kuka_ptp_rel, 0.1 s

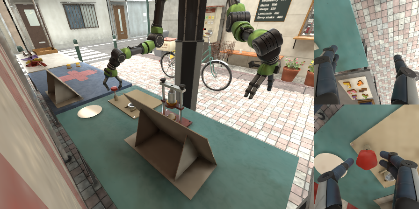R joints 37 6 82 -21 -53 -145, 447 -532 916, 0 0 -100, -45 90 0, 60, tips 0 -39 145, 12 38 146, -12 38 146. L joints 4 42 45 -35 -107 -64, 660 324 1032, 0 0 -100, -58 82 0, 126, tips 0 75 145, 12 -74 147, -12 -74 147. Torso joints 821. Base. Camera 1359 -35 1358, -84 -17 -52, -17 98 -4

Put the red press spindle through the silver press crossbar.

R: GRIP(51.4)
R: SET_thumb({thumb_x 0.0, thumb_y 1.0, thumb_z 0.0})
R: SET_index({index_x 0.0, index_y -1.0, index_z 0.0})
R: SET_middle({middle_x 0.0, middle_y -1.0, middle_z 0.0})
